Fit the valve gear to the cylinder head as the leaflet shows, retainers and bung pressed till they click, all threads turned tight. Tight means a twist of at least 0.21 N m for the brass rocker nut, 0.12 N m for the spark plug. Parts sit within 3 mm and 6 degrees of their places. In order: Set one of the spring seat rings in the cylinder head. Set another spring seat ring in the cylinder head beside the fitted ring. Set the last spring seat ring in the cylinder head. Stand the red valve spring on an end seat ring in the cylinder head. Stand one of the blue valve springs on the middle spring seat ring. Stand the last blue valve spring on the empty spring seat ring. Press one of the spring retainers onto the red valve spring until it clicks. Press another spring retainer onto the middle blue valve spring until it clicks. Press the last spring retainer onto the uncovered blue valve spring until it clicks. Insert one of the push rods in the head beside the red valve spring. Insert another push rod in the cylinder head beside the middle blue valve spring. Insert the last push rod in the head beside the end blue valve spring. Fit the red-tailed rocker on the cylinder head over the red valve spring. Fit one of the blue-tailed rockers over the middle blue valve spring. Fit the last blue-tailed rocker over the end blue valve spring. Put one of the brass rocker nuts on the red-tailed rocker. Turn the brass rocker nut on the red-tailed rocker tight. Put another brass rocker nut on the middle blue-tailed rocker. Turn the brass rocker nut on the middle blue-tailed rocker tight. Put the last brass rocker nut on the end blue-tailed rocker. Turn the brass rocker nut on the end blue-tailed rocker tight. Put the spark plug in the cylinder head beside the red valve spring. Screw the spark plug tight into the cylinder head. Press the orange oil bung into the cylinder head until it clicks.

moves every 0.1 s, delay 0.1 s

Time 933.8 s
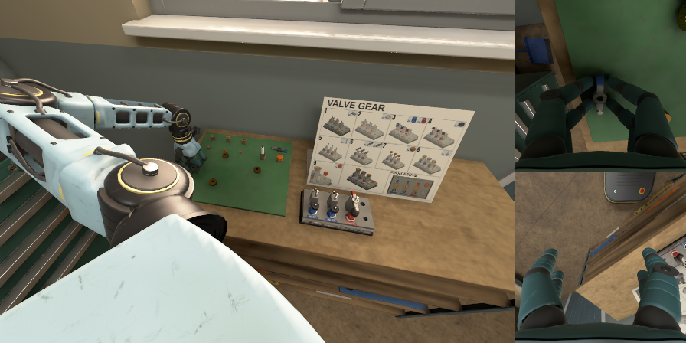C550 R605564230500600500438500578112t519434631i519566631m481566631r481434631e579500159 L441634371499600500595501468014t519515631i519485631m481484631r481515631e408540314 E551550

Lt500496500i500505500m500504500r500495500
Lt500496500i500505500m500504500r500495500
Lt500496500i500505500m500502500r500499500
Lt500499499i500502499r500498499
Lt500497498i500507497m500507497r500493497
L500499499t500495498i500509496m500509496r500490496
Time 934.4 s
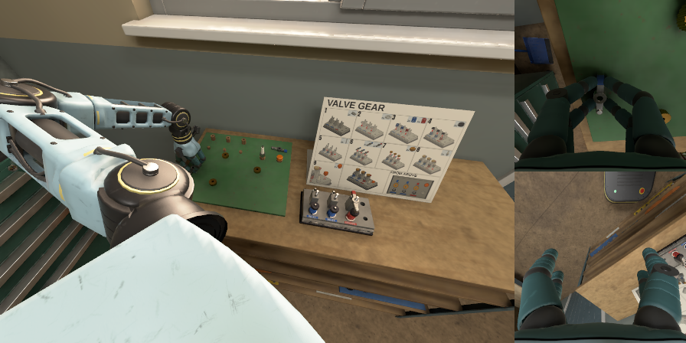C550 R605564230500600500438500578112t519434631i519566631m481566631r481434631e579500159 L441633371499600500595501468007t519512631i519489632m481486631r481513631e408540314 E551550

L500495499i500508496
L502489498i500507497m500508497e498501496
L510481495e497500494
L521475491
L541474484500499500500
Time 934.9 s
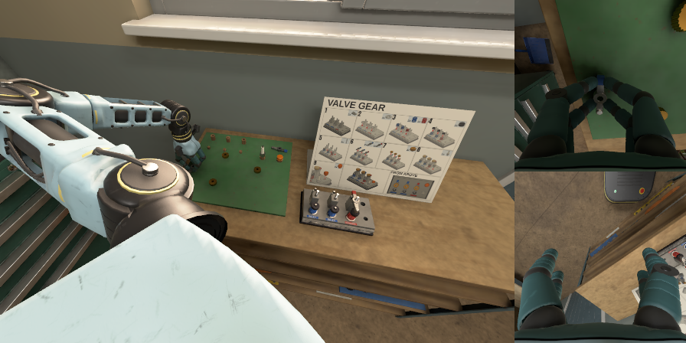C550 R605563230500600500438500578112t519434631i519566631m481566631r481434631e579500159 L443630371499600500595501469006t519511631i519489631m481487631r481512631e408540312 E551550

L558477478500498500500
L570481473
L575483471500498500500e512509523
L576484470500498499500
L577484470500498499500
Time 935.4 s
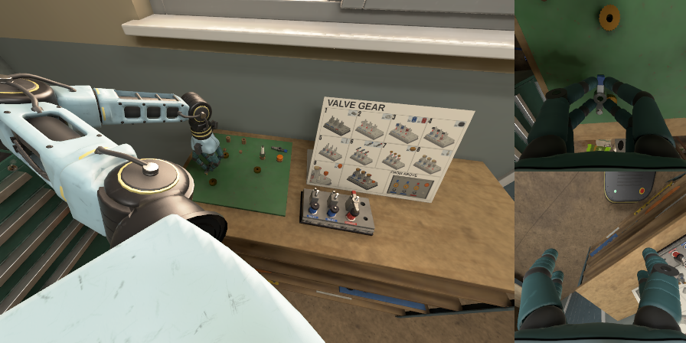C550 R605563230500600500438500578112t519434631i519566631m481566631r481434631e579500159 L466622362499600500596501471006t519511631i519489631m481487631r481512631e411541318 E551550

L577484470500497499500
L577483470
L577483470499497499500
L577483470
L577484469500498499500
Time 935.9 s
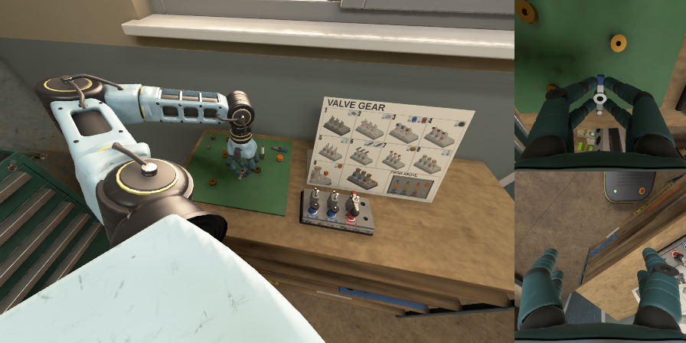C550 R605563230500600500438500578112t519434631i519566631m481566631r481434631e579500159 L493616352499600500596501473006t519511631i519489631m481487631r481512631e422547331 E551550

L577484469500498500500
L576484470500497500500e574520533
L577483470e578514527
L577483469500498499500e580511519
L577483469500498499500e583508511
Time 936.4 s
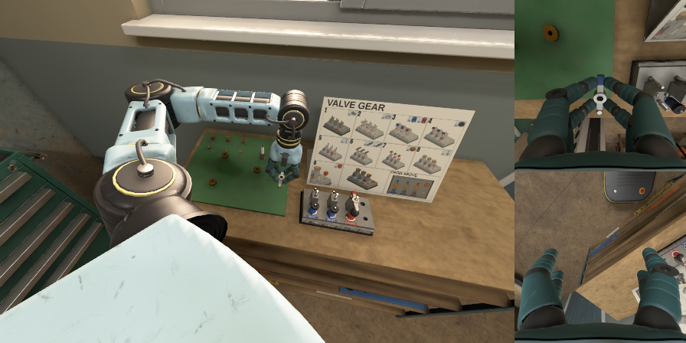C550 R605563230500600500438500578112t519434631i519566631m481566631r481434631e578500158 L527609339499600499597501477006t519511631i519489631m481487631r481512631e455556347 E551550

L576483470500498499500
L573485471500498499500
L561494475
L545504481501499499500
L526508488
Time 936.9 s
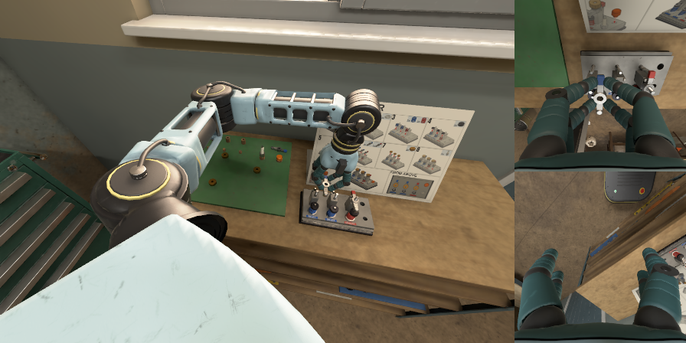C550 R604564230500600500438500578112t519434631i519566631m481566631r481434631e578500159 L555605328498600499598501479006t519511631i519489631m481487631r481512631e483559347 E551550

L512506495
hold
hold
hold
hold
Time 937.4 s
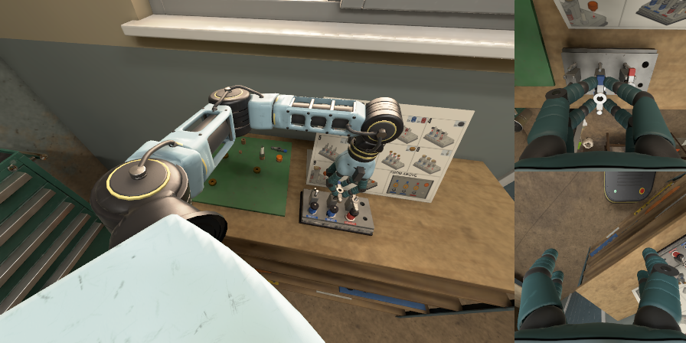C550 R604564230500600500438500578112t519434631i519566631m481566631r481434631e578500158 L560607326499600500598501480006t519511631i519489631m481487631r481512631e486559346 E551550

hold
hold
L498499500
hold
L498500500
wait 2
L498501500500498499500
L498502499500496499500
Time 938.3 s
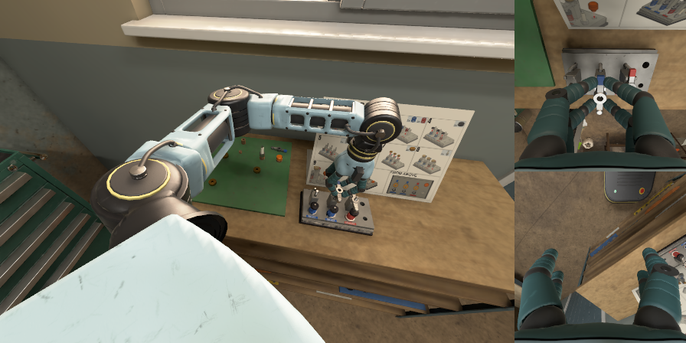C550 R604564230500600500438500578112t519434631i519566631m481566631r481434631e578500158 L559607326499600500598501480006t519511631i519489631m481487631r481512631e486559346 E551550

L498504499
L498505499500497500500
L499506500
L499506500
L499505499
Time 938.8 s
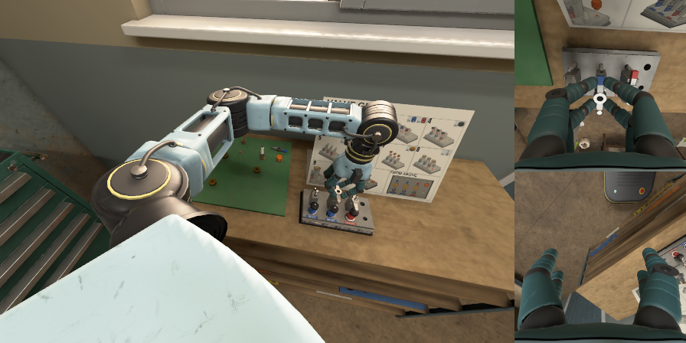C550 R604564230500600500438500578112t519434631i519566631m481566631r481434631e578500158 L559609326500600500599500484006t519511631i519489631m481487631r481512631e485560346 E551550

L499504499
hold
L499501500
hold
hold
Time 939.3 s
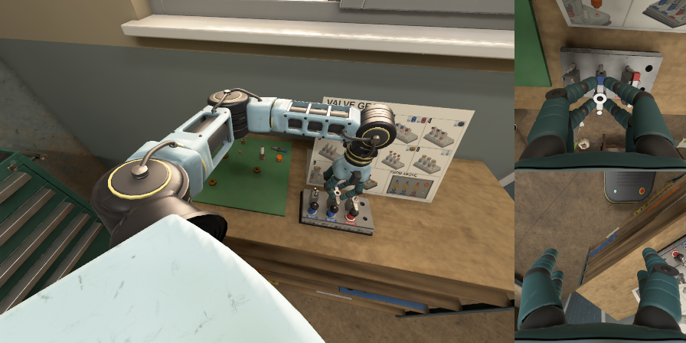C550 R604564230500600500438500578112t519434631i519566631m481566631r481434631e578500158 L559611326500600500599500484006t519511631i519489631m481487631r481512631e485561346 E551550

hold
L499501499
L499503499
L499505499
L499506500
hold
L499502501
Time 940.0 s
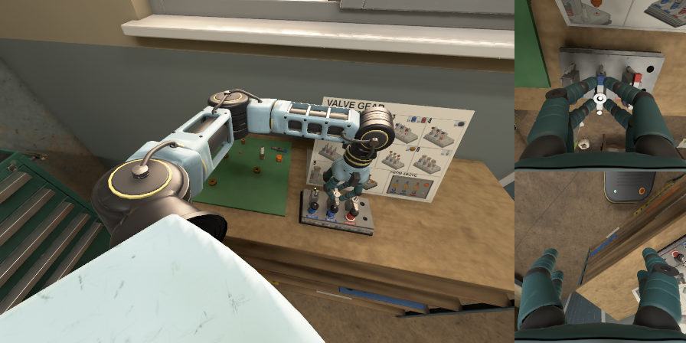C550 R604564230500600500438500578112t519434631i519566631m481566631r481434631e578500158 L559612326500600500599500484006t519511631i519489631m481487631r481512631e485561346 E551550

L500501500
L500501499
L499501498
L498500498
L497500499
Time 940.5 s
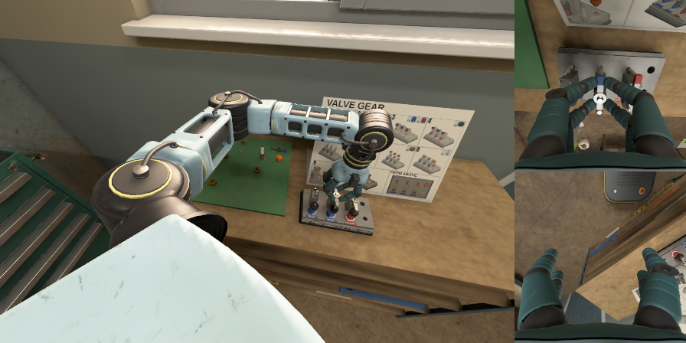C550 R604564230500600500438500578112t519434631i519566631m481566631r481434631e578500159 L559613326500600500599500484006t519511631i519489631m481487631r481512631e485562345 E551550

L497500500
L498501500
L499502500
L500503500
hold
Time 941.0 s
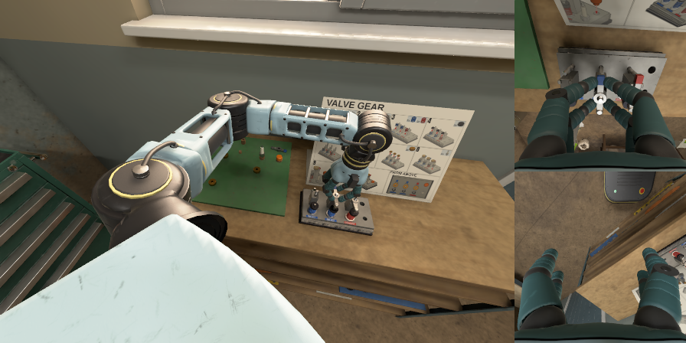C550 R604564230500600500438500578112t519434631i519566631m481566631r481434631e578500158 L559614326500600500599500484006t519511631i519489631m481487631r481512631e485562346 E551550

L499502500
L497501500
L497502500
L498502499
hold
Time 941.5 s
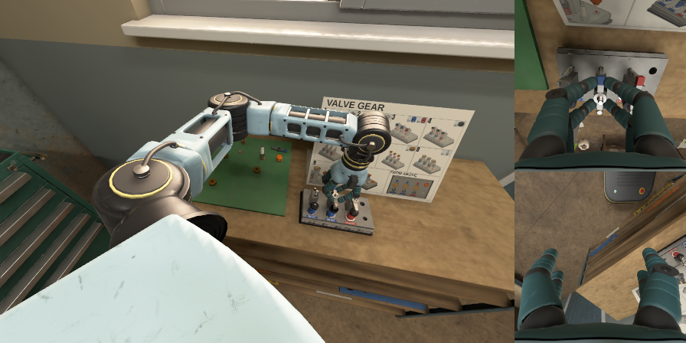C550 R604564230500600500438500578112t519434631i519566631m481566631r481434631e578500159 L559614326500600500599500484006t519512631i519489631m481487631r481512631e485562346 E551550

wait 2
Lt500496498i500505498m500505498r500494497
Lt500499499i500502499m500502499r500498499
Lt500501500i500499500m500499500r500501500
Lt500503500i500497500m500497500r500503500
L499499500t500505500i500495500m500495500r500505500
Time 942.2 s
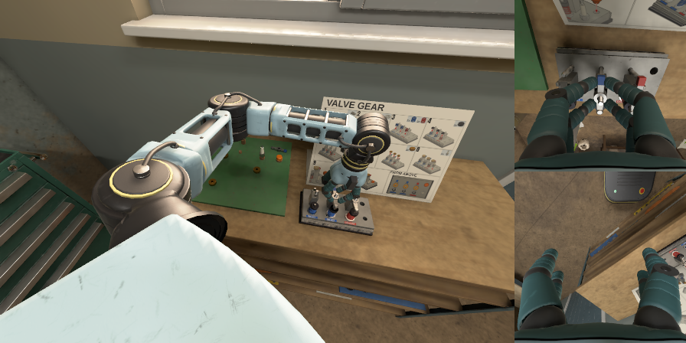C550 R604564230500600500438500578112t519434631i519566631m481566631r481434631e578500158 L559615326500600500599500484009t519513631i519488631m481486631r481514631e485563345 E551550

Lm500496500
Li500496500m500498500
Li500497500
L499498499
L499490499m500499500
L499480500i500499500
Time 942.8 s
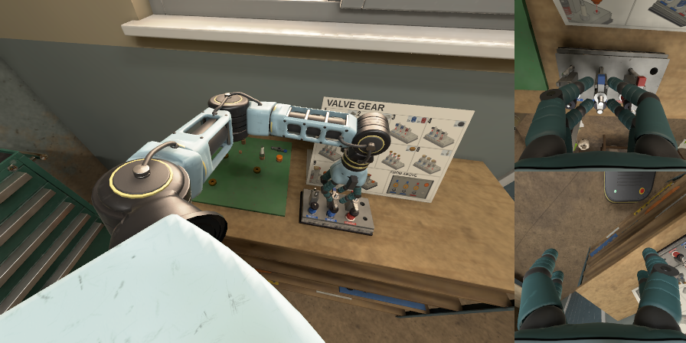C550 R604564230500600500438500578112t519434631i519566631m481566631r481434631e578500158 L559615326500600500599500484018t519517631i519483631m481483631r481518631e485562345 E551550

L497467504500504500500
L493460511500509500500
L483470527500523500500
L472488543499538500500
L462508553499551500500
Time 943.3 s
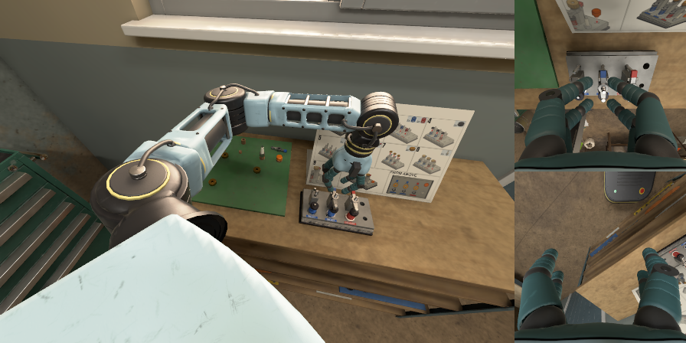C550 R604564230500600500438500578112t519434631i519566631m481566631r481434631e578500159 L556603331500600500595500470019t519517631i519482631m481482631r481518631e480558347 E551550

L455521556500559500500
L452529556500562500500
L451531556501563500500
L453531556501562500500
L456530557501560500500
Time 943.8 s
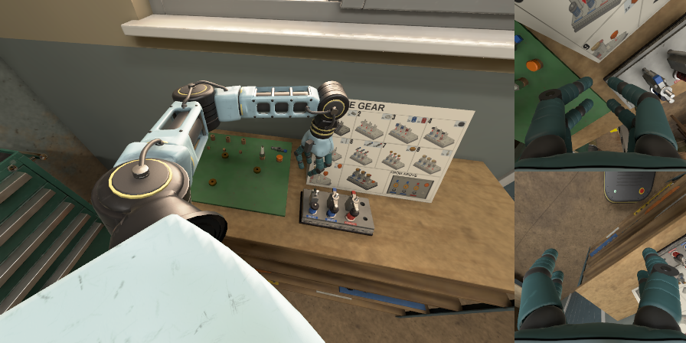C550 R605564230500600500438500578112t519434631i519566631m481566631r481434631e578500158 L542611351500600499553499415019t519518631i519482631m481482631r481518631e465558348 E551550

L461527559500555500500
L466525562500549500500
L475520567501541500500
L483516571501533500500
L490511565501524500500
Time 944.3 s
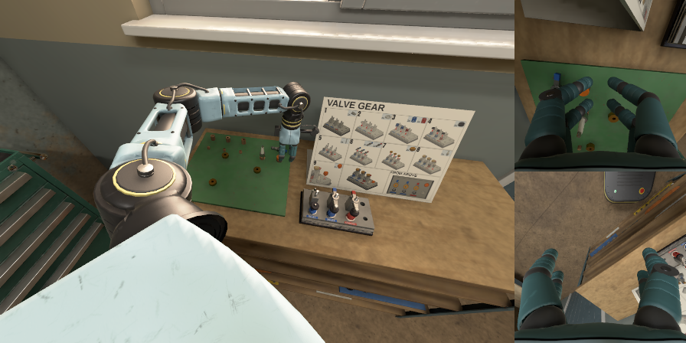C550 R605564230500600500438500578112t519434631i519566631m481566631r481434631e578500158 L527623378500600499479499402019t519517631i519482631m481482631r481518631e458560348 E551550

L494507554501518500500
L497504534
L499501517502506500500
hold
L500499501501501500500
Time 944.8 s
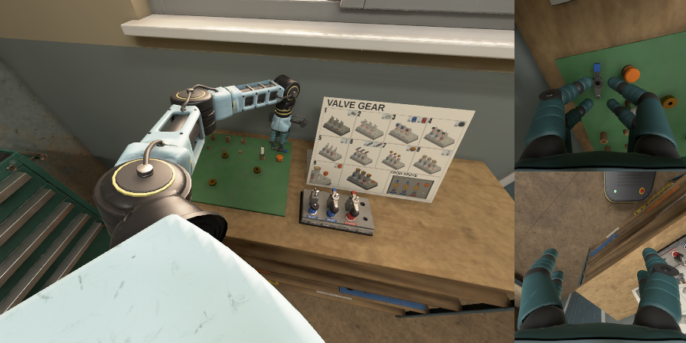C550 R604564230500600500438500578112t519434631i519566631m481566631r481434631e578500158 L524625395500600499461499408019t519517631i519482631m481482631r481518631e465561348 E551550

hold
hold
hold
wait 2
L500499498
hold
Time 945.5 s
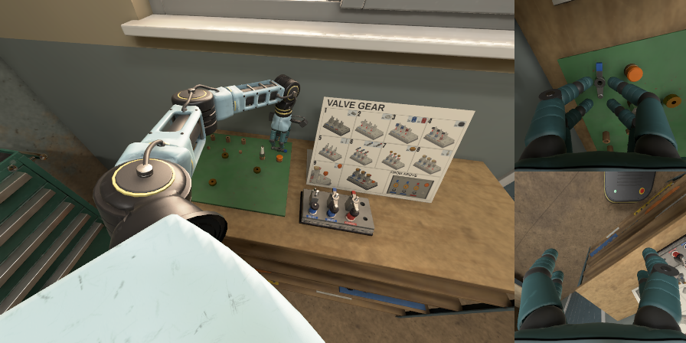C550 R604564230500600500438500578112t519434631i519566631m481566631r481434631e578500158 L525625395500600500460500408019t519518631i519482631m481482631r481518631e465561348 E551550

L501499498
hold
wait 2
L500502499500498499500
L501504499500496499500
L500507499
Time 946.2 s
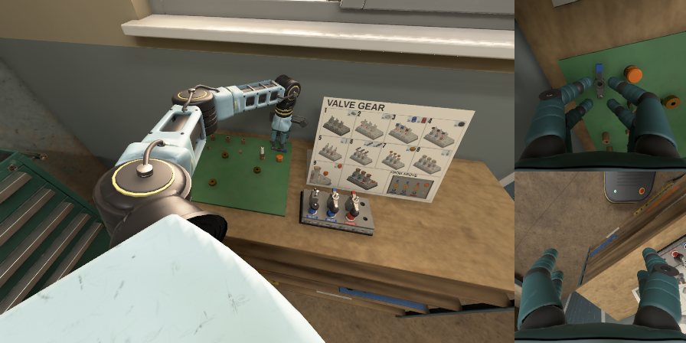C550 R604564230500600500438500578112t519434631i519566631m481566631r481434631e578500158 L525626395500600500461500408019t519518631i519482631m481482631r481518631e465561348 E551550

L500509499
L500514499501499500500
L500518499
L500517499
L499512499
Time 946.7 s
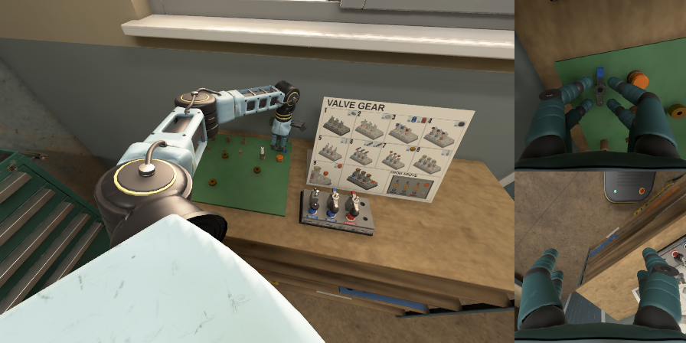C550 R605564230500600500438500578112t519434631i519566631m481566631r481434631e578500158 L525632395500600500463500407019t519517631i519482631m481482631r481518631e466563348 E551550

L499506499
hold
hold
hold
Lt500496500i500505500m500504500r500495500
hold
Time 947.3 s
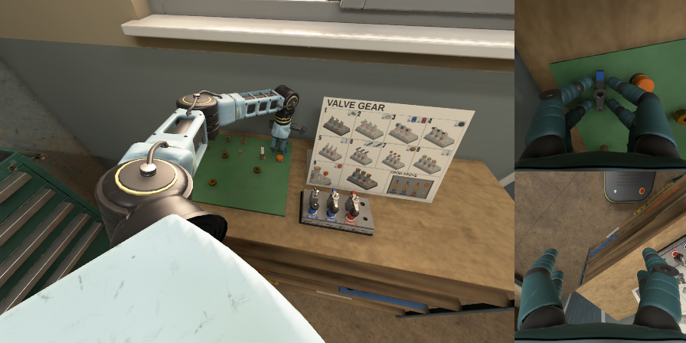C550 R604564230500600500438500578112t519434631i519566631m481566631r481434631e578500158 L525633395500600500463500407018t519517631i519483631m481482631r481517631e466564347 E551550

Lt500496500m500504500r500495500
Lt500496500i500505500m500504500r500495500
Lt500496500i500505500m500504500r500495500
Lt500496500i500505500m500504500r500495500
Lt500499500i500502499m500502499r500498499
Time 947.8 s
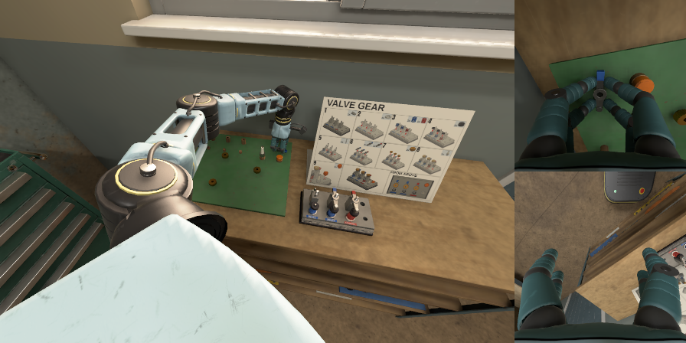C550 R605564230500600500438500578112t519434631i519566631m481566631r481434631e578500158 L525633395500600500463500407007t519512631i519488632m481487631r481512632e467564347 E551550

Lt500497498i500507497m500507497r500493497
Lt500496498i500508496m500508497r500492496
L500494499m500508497
L499488497
L497478488
L495470478
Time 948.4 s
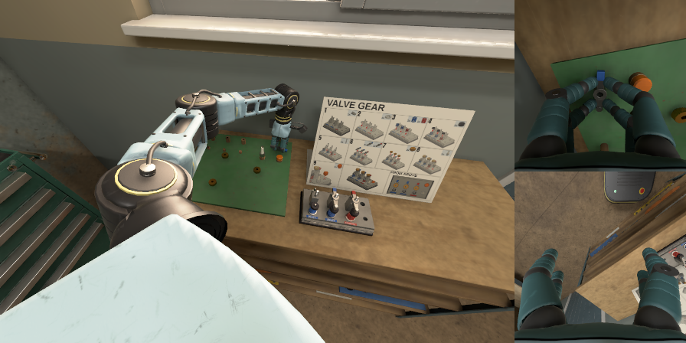C550 R604564230500600500438500578112t519434631i519566631m481566631r481434631e578500158 L525631394500600500463501407006t519511631i519489631m481487631r481511631e465563347 E551550

L495460473e476482501
L496452473499498500500
L500446471499492500500
L505446465499482500500
L514456454499465500500
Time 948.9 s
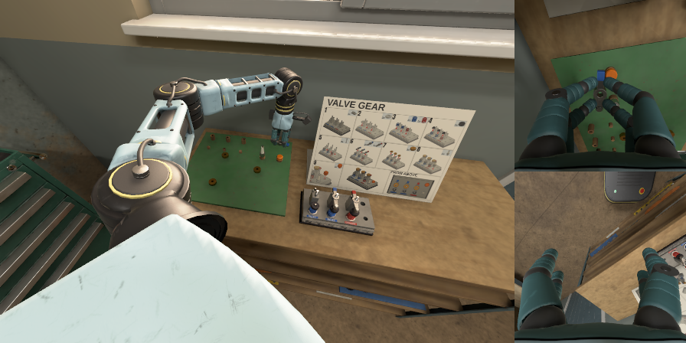C550 R605563230500600500438500578112t519434631i519566631m481566631r481434631e578500158 L525612384501600501470501405006t519511631i519489631m481487631r481511631e456556348 E551550

L523468442499449500500
L530479433499437500500
L532486427499431501500
L532489422499430500500
L531490419499430500500
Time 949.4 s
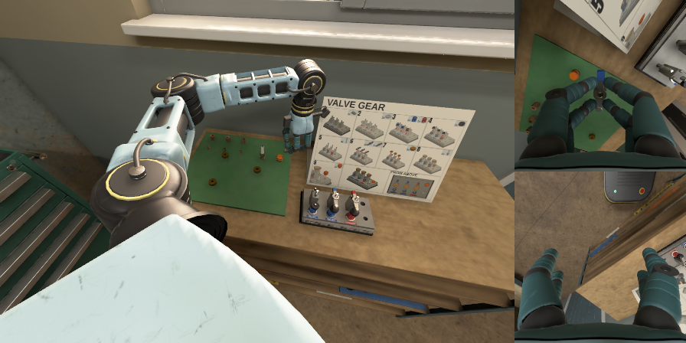C550 R605563230500600500438500578112t519434631i519566631m481566631r481434631e578500158 L535603359500600501547501412006t519511631i519489631m481487631r481511631e459555348 E551550

L528491416499432500500
L526494417499436500500e536501501
L520505431499449500500
L514516450499463500500
L507517470499478500500
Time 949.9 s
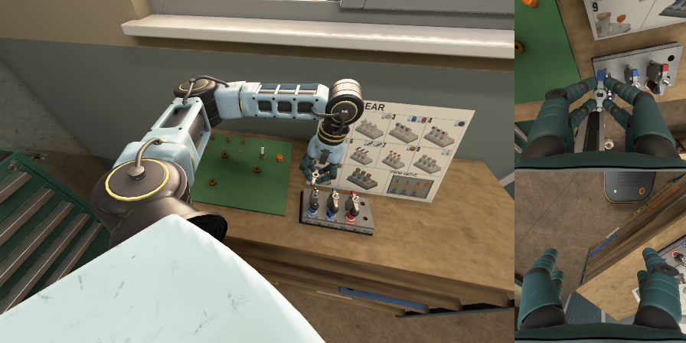C550 R604563230500600500438500578112t519434631i519566631m481566631r481434631e578500159 L544603331500600501596500471006t519511631i519489631m481487631r481511631e470556349 E551550

hold
hold
hold
hold
hold
hold
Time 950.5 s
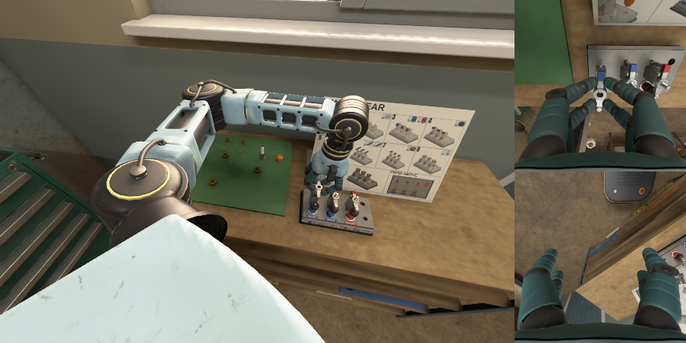C550 R605563230500600500438500578112t519434631i519566631m481566631r481434631e578500158 L545606327500600500598500480006t519511631i519489631m481487631r481511631e472558348 E551550

hold
L499500500
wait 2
L499502500500499500500
L499504500500498500500
L499505500
L499506500
L500506500
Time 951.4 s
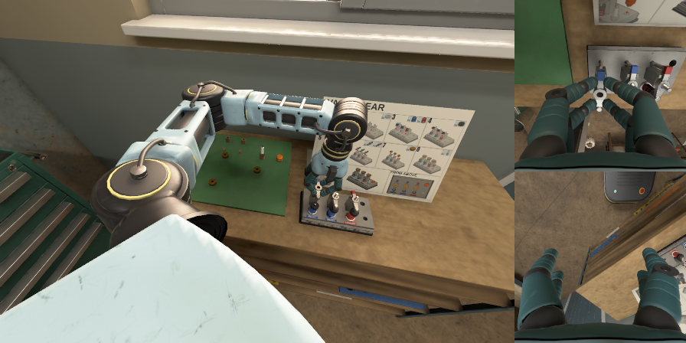C550 R605563230500600500438500578112t519434631i519566631m481566631r481434631e578500158 L545608327500600500598500481006t519511631i519489631m481487631r481511631e472558348 E551550

L500506500
L500505499
L499504499
L499503499
hold
